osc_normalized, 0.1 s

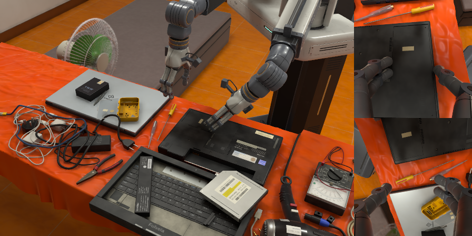R 553 262 850, 2 1 -100, 81 59 2, 73, tips 0 -46 146, 12 44 147, -12 44 146. L 450 358 769, 45 -38 -81, -75 -65 -11, 71, tips 0 45 146, 12 -43 146, -12 -43 147. Camera 879 1201 1497, -26 -75 -61, -95 31 2

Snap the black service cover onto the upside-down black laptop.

[0.000, 0.000, 0.000, 0.000, 0.000, 0.000, -0.17, 0.000, 0.000, 0.000, 0.000, 0.000, 0.000, 0.000, 0.000, 0.000, 0.000, 0.000, 0.000, 0.000, 0.000, 0.000, 0.08, 0.000, -0.038, -0.003, 0.000, 0.025, 0.000, 0.000, 0.025, -0.003]
